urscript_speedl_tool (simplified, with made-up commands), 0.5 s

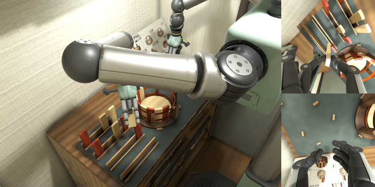R 166 752 1118, 0 100 0, -69 0 -72, 24, tips 0 -22 145, 23 20 146, 0 20 146, -23 20 146. L -85 695 641, 2 99 -11, -17 11 98, 5, tips 0 13 144, 23 -86 141, 0 -10 146, -23 -89 140. Base. Camera 951, -4 68 73, 100 5 0

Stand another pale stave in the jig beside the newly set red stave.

right: speedl(in_tool([0.000, -0.002, 0.001, 0.00, 0.00, 0.00]), a=5)
right: rq_move(206)
right: set_thumb([0.000, 0.000, 0.000])
right: set_index([0.000, 0.000, 0.000])
right: set_middle([0.000, 0.000, 0.000])
right: set_ring([0.000, 0.000, 0.000])
left: speedl(in_tool([-0.167, 0.084, -0.028, 0.01, 0.24, 2.06]), a=5)
left: rq_move(255)
left: set_thumb([0.000, 0.000, 0.000])
left: set_index([0.000, 0.010, 0.004])
left: set_middle([0.000, 0.000, 0.000])
left: set_ring([0.000, 0.013, 0.007])
set_base([0.000, 0.000, 0.000])
